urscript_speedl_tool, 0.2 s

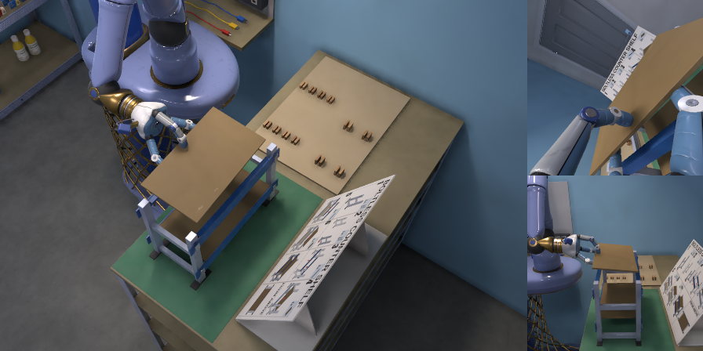R -160 949 714, 83 9 -55, -7 100 5, 91, tips 0 19 125, 60 37 146, -61 37 147. Base. Camera 1259, 1 83 55, 100 -1 0

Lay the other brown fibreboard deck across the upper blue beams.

speedl(in_tool([0.013, 0.034, 0.006, 0.06, 0.16, 0.03]), a=5)
rq_move(119)
set_thumb([0.000, 0.000, 0.000])
set_index([0.000, 0.000, 0.000])
set_middle([0.000, 0.000, 0.000])
set_base([0.000, 0.000, 0.00])
